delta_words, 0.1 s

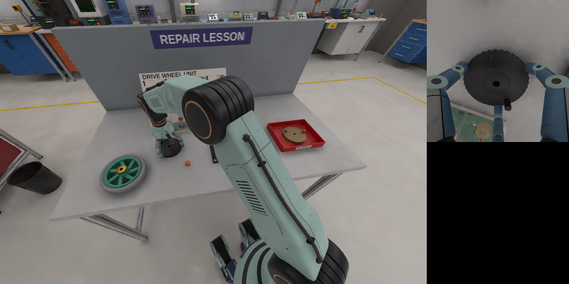R -219 537 445, 1 100 0, -99 1 -17, 109, tips 0 -65 148, 53 30 147, -53 32 147. Base. Camera 556, 0 75 66, 100 0 0

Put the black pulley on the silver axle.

R right 1 up 9 tipaway 0 close 15t500522500i473486498m529481497
